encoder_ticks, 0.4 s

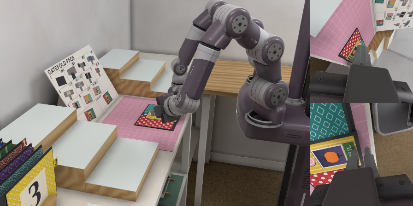R joints -22 31 20 103 3 28 112, 395 -44 28, -5 0 -100, -100 4 5, 16. L joints 34 15 28 116 -93 -57 115, 445 226 157, 59 -60 -53, 37 -38 85, 0. Torso joints 701. Base. Camera 190 1340 713, 21 -89 -41, -97 -23 2
1793,2403,2277,3223,2082,2369,3322,16,2437,2221,2370,3365,988,1404,3352,0,701,0,0,2048

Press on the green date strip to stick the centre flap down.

1791,2419,2286,3219,2087,2353,3319,16,2436,2222,2370,3363,988,1405,3354,0,701,0,0,2048
